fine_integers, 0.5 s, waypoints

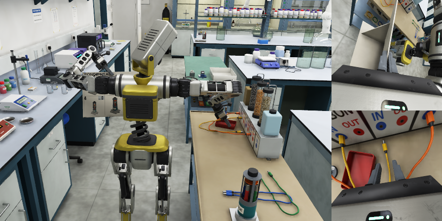R 357 -549 67, 2 -58 -81, -100 -4 0, 31. L 415 259 378, -25 -70 -67, -86 -15 48, 3. Base. Camera -1407 -182 886, 92 4 -38, 5 -100 2
35729,-54894,6704,19089,-18352,6104,3143,41477,25868,37761,19039,-13226,2634,276,0,0,0

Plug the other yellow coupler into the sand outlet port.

35917,-58755,4946,19235,-18223,6142,2743,41461,25884,37831,19010,-13185,2613,8,-2,-2,-1
